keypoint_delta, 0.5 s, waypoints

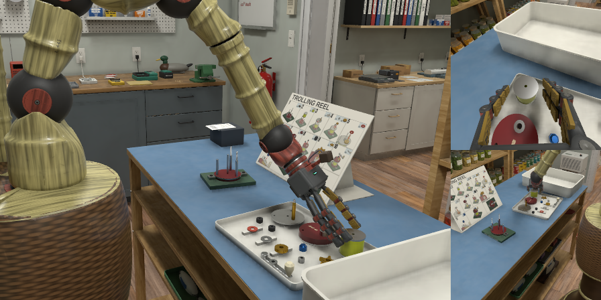R 298 489 936, 60 68 -42, -57 0 -82, 76. Camera 553, 1 30 95, 100 -2 0

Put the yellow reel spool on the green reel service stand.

R500502500486499479516500522
